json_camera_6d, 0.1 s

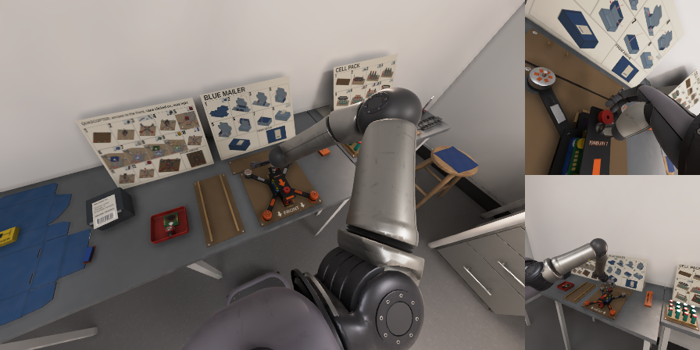R 50 -36 744, 0 57 82, 9 -82 57, 31, tips 13 17 105, 20 61 106, 6 61 105, -8 34 55. Base. Head -22 55. Camera 664, 0 -57 -82
{"arm": {"position": [0.050, -0.036, 0.744], "rotation": [-0.996, -0.075, 0.057, 0.095, -0.816, 0.571], "gripper": 0.031, "thumb": [0.013, 0.017, 0.105], "index": [0.020, 0.061, 0.106], "middle": [0.006, 0.061, 0.105], "ring": [-0.008, 0.034, 0.055]}, "base": [0.000, 0.000, 0.000], "head": [-0.385, 0.961]}

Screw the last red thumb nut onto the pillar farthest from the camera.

{"arm": {"position": [0.049, -0.035, 0.744], "rotation": [-0.823, 0.467, -0.322, -0.567, -0.675, 0.472], "gripper": 0.032, "thumb": [0.013, 0.017, 0.105], "index": [0.020, 0.061, 0.106], "middle": [0.006, 0.061, 0.105], "ring": [-0.008, 0.034, 0.055]}, "base": [0.000, 0.000, 0.000], "head": [-0.385, 0.961]}
